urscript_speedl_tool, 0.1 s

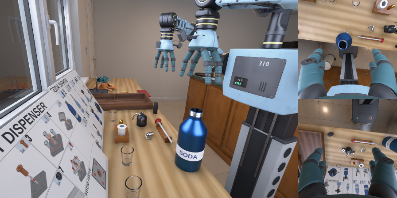R 84 78 802, 1 100 0, 37 0 -93, 112, tips 19 -66 131, 19 66 131, -19 66 131, -19 -66 131. L 163 68 485, 1 100 0, -37 0 93, 112, tips 19 66 131, 19 -66 131, -19 -66 131, -19 66 131. Base. Camera 1253, 2 31 95, 100 -7 0

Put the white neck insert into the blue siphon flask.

speedl(in_tool([0.000, 0.004, -0.001, 0.00, 0.00, 0.00]), a=5) # right
rq_move(0) # right
set_thumb([0.000, 0.000, 0.000]) # right
set_index([0.000, 0.000, 0.000]) # right
set_middle([0.000, 0.000, 0.000]) # right
set_ring([0.000, 0.000, 0.000]) # right
speedl(in_tool([0.000, -0.004, 0.000, 0.00, 0.00, 0.00]), a=5) # left
rq_move(0) # left
set_thumb([0.000, 0.000, 0.000]) # left
set_index([0.000, 0.000, 0.000]) # left
set_middle([0.000, 0.000, 0.000]) # left
set_ring([0.000, 0.000, 0.000]) # left
set_base([0.040, -0.063, 0.23])
